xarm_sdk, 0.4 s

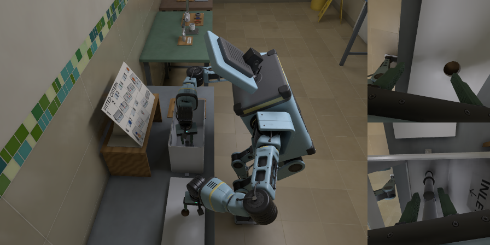R 436 87 191, -1 0 -100, 98 20 -1, 38. L 369 420 72, 1 -1 -100, 100 -1 1, 98. Base. Camera 338 1028 1264, 8 -71 -70, -100 -8 -4
right.set_servo_cartesian([436.5, 86.5, 191.3, -179.7, 0.0, 101.2])
right.set_gripper_position(294)
left.set_servo_cartesian([369.1, 420.2, 72.1, 179.5, 0.4, 89.5])
left.set_gripper_position(754)
base.move(0.0, 0.0, 0.0)

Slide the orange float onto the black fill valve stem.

right.set_servo_cartesian([439.4, 32.4, 258.5, -179.8, -0.1, 112.9])
right.set_gripper_position(410)
left.set_servo_cartesian([369.0, 420.2, 72.0, 179.5, 0.4, 89.5])
